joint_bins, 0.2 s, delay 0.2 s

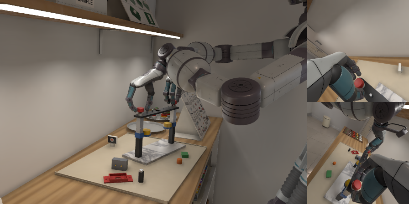R joints 94 34 -88 107 82 -53 0, 619 76 1067, 1 -1 -100, 30 96 -1, 41, tips 21 27 153, 34 88 155, 9 88 154. L joints 65 49 -50 109 32 -105 82, 707 321 1066, 0 1 -100, -72 -69 0, 40, tips 21 -28 153, 33 -88 155, 9 -88 154. Torso joints 545. Base. Camera 304 1468 1327, 28 -94 -19, -95 -30 5

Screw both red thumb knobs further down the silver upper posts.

116 120 145 114 145 101 81 87 128 128 128 128 128 128 128 128 128 129 126 127 127 127 123 134 86 128 128 128 128 128 128 128 128 128 128 128 128 128
